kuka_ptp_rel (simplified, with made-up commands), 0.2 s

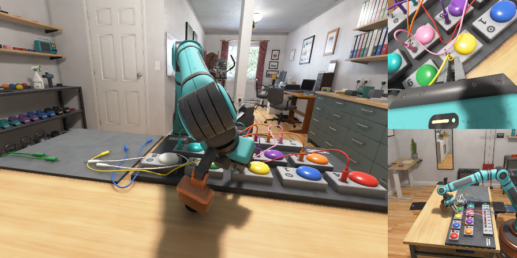R joints -29 28 80 31 104 45, 666 459 64, -67 20 -72, 29 96 0, 11. Base. Camera 1115 511 289, -89 -35 -29, -38 92 3

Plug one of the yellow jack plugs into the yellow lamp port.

PTP_REL {A1 0.09, A2 0.13, A3 -0.34, A4 0.05, A5 0.35, A6 0.04}
GRIP(24.6)
